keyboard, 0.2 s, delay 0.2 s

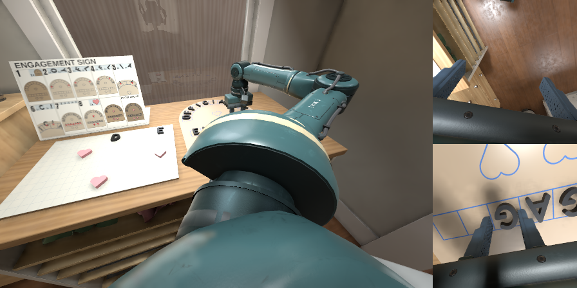R 94 345 582, 1 100 -1, -95 1 -32, 38. L -386 60 -143, 0 100 0, -31 0 -95, 110. Base. Head -72 40. Camera 1195, 0 64 76, 100 0 0

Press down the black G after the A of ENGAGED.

R> f4
